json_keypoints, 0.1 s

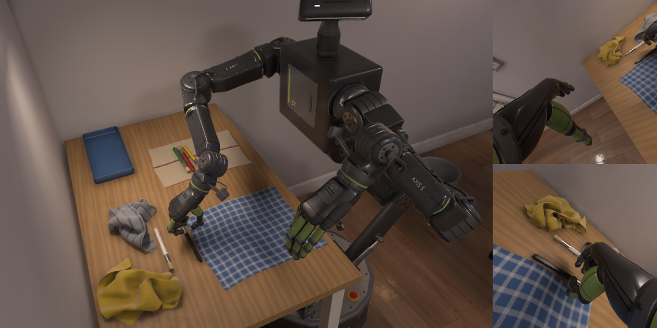R 518 94 816, 0 1 -100, 100 5 0, 12, tips 17 28 107, 17 66 108, 6 43 75, -10 40 66, -21 39 59. L 338 457 1065, 0 0 -100, -100 0 0, 96, tips 15 12 123, 21 -106 124, 4 -106 125, -13 -107 122, -28 -104 102. Base. Camera 677 915 1672, -31 -73 -60, -91 42 -4
{"right": {"points": [517.1, 93.0, 936.4, 501.5, 93.5, 816.4, 533.5, 95.0, 816.5], "thumb": [17.0, 27.6, 106.9], "index": [17.3, 66.2, 108.1], "middle": [6.2, 43.4, 74.5], "ring": [-10.0, 40.1, 66.3], "little": [-21.0, 39.0, 59.4]}, "left": {"points": [337.8, 457.0, 1184.6, 279.6, 456.8, 1064.7, 395.6, 456.7, 1064.5], "thumb": [15.1, 12.0, 123.1], "index": [21.1, -105.6, 124.2], "middle": [4.0, -106.2, 125.3], "ring": [-12.6, -106.9, 121.5], "little": [-28.1, -104.4, 102.2]}, "base": [0.0, 0.0, 0.000]}

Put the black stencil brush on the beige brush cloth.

{"right": {"points": [517.3, 93.2, 932.2, 502.0, 93.3, 812.1, 534.0, 94.8, 812.3], "thumb": [17.1, 27.4, 107.0], "index": [16.9, 66.2, 108.1], "middle": [6.1, 43.7, 74.2], "ring": [-10.7, 40.3, 66.0], "little": [-21.1, 39.3, 59.6]}, "left": {"points": [337.8, 457.0, 1184.5, 279.6, 456.9, 1064.6, 395.6, 456.8, 1064.4]}}
